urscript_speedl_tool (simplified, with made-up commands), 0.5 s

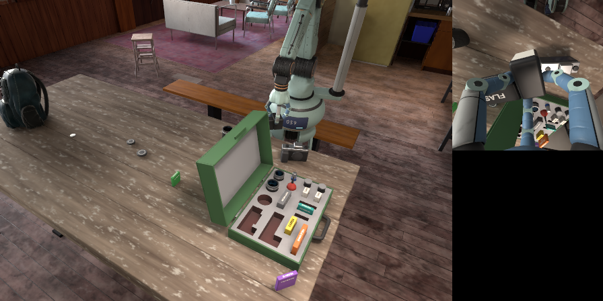R 247 713 1200, -1 100 -1, 78 0 -63, 47, tips 0 -30 146, 29 17 146, -26 15 146. Base. Camera 921, 1 60 80, 100 -1 0

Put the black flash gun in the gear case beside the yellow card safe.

speedl(in_tool([0.013, 0.015, 0.018, 0.01, 0.01, 0.07]), a=5)
rq_move(198)
set_thumb([0.000, 0.000, 0.000])
set_index([0.000, 0.000, 0.000])
set_middle([0.000, 0.000, 0.000])
set_base([0.000, 0.000, 0.000])
